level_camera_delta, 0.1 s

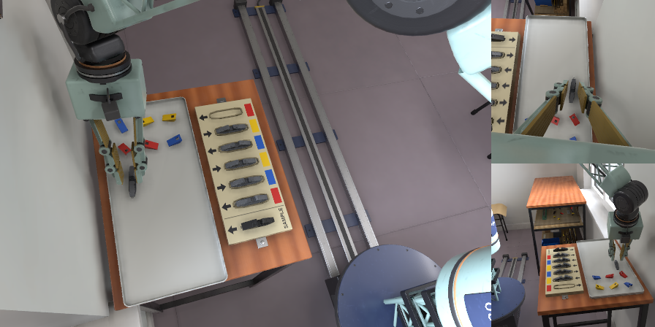R -160 743 298, 7 91 -42, -99 1 -13, 28. Base. Camera 805, 12 91 40, 99 -13 0

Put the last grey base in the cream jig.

R501501500500501501500 B500500500
